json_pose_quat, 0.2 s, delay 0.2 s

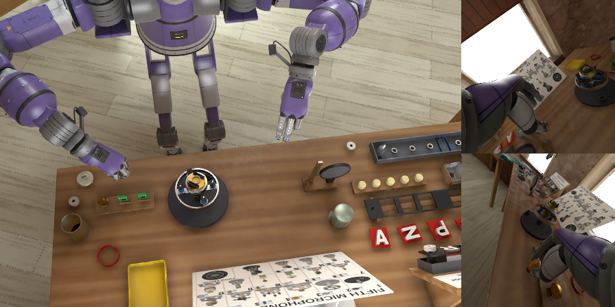R 451 -229 80, 1 1 -100, 51 86 1, 10, tips 15 31 124, 24 58 126, 6 55 125, -10 40 60. L 473 230 243, 20 -8 -98, -91 35 -21, 46, tips 15 -16 124, 24 -77 125, 6 -77 125, -10 -40 66. Base. Camera 988 -22 1147, -45 10 -89, 17 99 3
{"right": {"position": [0.451, -0.229, 0.080], "rotation": [0.002, 0.265, 0.964, 0.004], "gripper": 0.010, "thumb": [0.015, 0.031, 0.124], "index": [0.024, 0.058, 0.126], "middle": [0.006, 0.055, 0.125], "ring": [-0.010, 0.040, 0.060]}, "left": {"position": [0.473, 0.230, 0.243], "rotation": [0.059, -0.565, 0.818, -0.087], "gripper": 0.046, "thumb": [0.015, -0.016, 0.124], "index": [0.024, -0.077, 0.125], "middle": [0.006, -0.077, 0.125], "ring": [-0.010, -0.040, 0.066]}, "base": [0.000, 0.000, 0.000]}

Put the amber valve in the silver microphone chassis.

{"right": {"position": [0.489, -0.139, 0.138], "gripper": 0.000, "thumb": [0.016, 0.042, 0.122], "index": [0.023, 0.051, 0.124], "middle": [0.005, 0.050, 0.123], "ring": [-0.010, 0.041, 0.056]}, "left": {"position": [0.474, 0.230, 0.243], "gripper": 0.047, "index": [0.024, -0.078, 0.125]}}
